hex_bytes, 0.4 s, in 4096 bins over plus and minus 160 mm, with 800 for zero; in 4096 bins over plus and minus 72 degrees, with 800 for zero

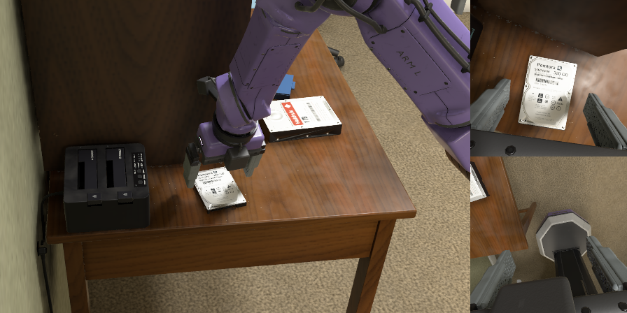R 447 475 1055, 0 100 0, 99 0 17, 94. L 19 736 902, -13 94 31, 93 1 36, 94. Camera 782, 4 61 79, 100 -6 0

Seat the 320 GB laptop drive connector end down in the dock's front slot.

8008008008008008000007967FF8F97FA80680620B
